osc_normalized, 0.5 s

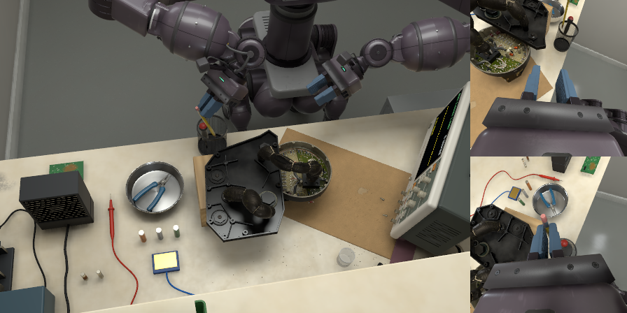R 598 -380 221, 39 -67 -63, -86 -50 0, 7. L 565 -92 195, 23 -85 -47, -96 -26 0, 30. Camera 1289 -452 1138, -51 11 -85, 17 99 3

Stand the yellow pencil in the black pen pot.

[-0.066, 0.109, -0.408, 0.004, 0.004, 0.000, 1.00, 0.000, 0.000, 0.000, 0.000, 0.000, 0.000, 0.36]
